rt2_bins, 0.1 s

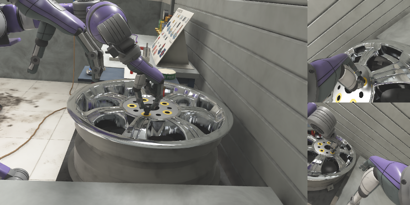R 418 -311 1043, 0 0 -100, 100 0 0, 96, tips 15 -12 123, 21 106 124, 4 106 125, -13 107 122. L 603 -111 899, -1 0 -100, -100 1 1, 7, tips 15 -32 124, 15 -62 125, 6 -45 62, -10 -43 56. Base. Camera 525 -830 1197, 12 92 -37, 99 -9 10

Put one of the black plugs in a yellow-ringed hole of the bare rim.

0 128 128 128 128 128 128 0 128 128 128 128 128 128 128 128 128 128 128 128 128 128 127 128 128 128 255 128 128 128 128 128 128 128 128 128 128 128 128 128 128 128
